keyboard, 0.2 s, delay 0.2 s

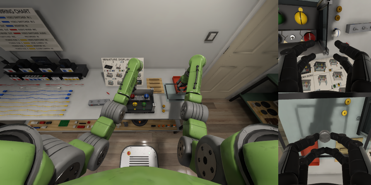R 344 599 461, 0 100 0, -100 0 0, 20, tips 18 -17 145, 18 19 146, -18 5 141, -18 -4 141. L -94 617 466, -28 96 0, -96 -28 0, 44, tips 19 30 147, 18 -30 146, -18 -30 146, -18 30 147. Base. Head 0 55. Camera 821, 0 82 57, 100 0 0

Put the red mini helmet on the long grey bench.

R> x15 L> d4 f30 j1 x1
